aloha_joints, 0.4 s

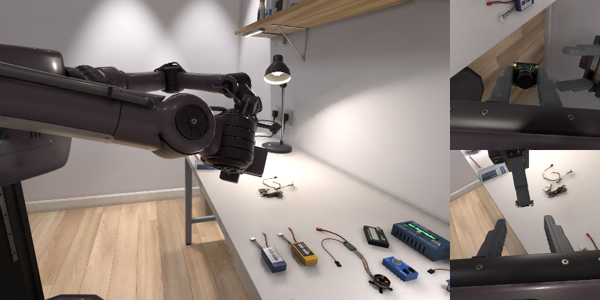R joints 102 0 -114 61 -4 52 -83, 518 246 928, -30 83 -47, 95 28 -12, 51. L joints -29 97 29 99 -51 47 144, 492 320 899, 25 -75 -61, 27 -56 79, 31. Torso joints 562. Camera 728 -224 1114, -44 85 -29, 88 47 4
[-0.514, 1.690, 0.512, 1.736, -0.896, 0.819, 2.512, 0.28, 1.774, 0.001, -1.982, 1.072, -0.062, 0.900, -1.447, 0.46, 0.562]

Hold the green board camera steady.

[-0.514, 1.689, 0.512, 1.737, -0.897, 0.818, 2.512, 0.21, 1.723, -0.096, -1.980, 1.000, -0.060, 0.867, -1.444, 0.46, 0.562]
